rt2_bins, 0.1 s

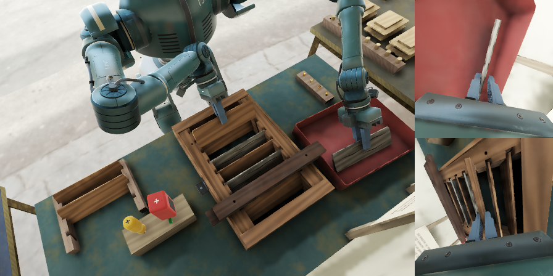R 342 -22 111, 62 0 -79, -79 0 -62, 7. L 627 313 44, 66 -7 -74, 74 -7 67, 16. Base. Camera 708 -236 743, -46 19 -87, 51 86 -8

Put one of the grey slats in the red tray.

0 131 128 124 128 128 128 254 128 128 127 128 128 128 139 128 128 128
